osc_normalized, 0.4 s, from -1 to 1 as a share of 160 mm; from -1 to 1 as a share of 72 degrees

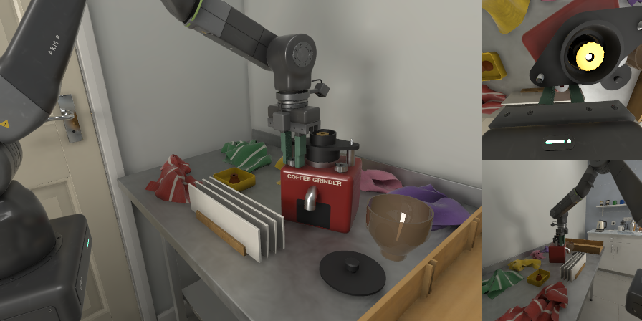R 629 -10 154, 0 0 -100, 30 -96 0, 26. Base. Camera 306 -564 396, 31 88 -35, 93 -36 -7

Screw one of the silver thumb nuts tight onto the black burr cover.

[0.002, -0.002, 0.068, 0.000, 0.000, 0.000, 0.72, 0.000, 0.000, 0.000]
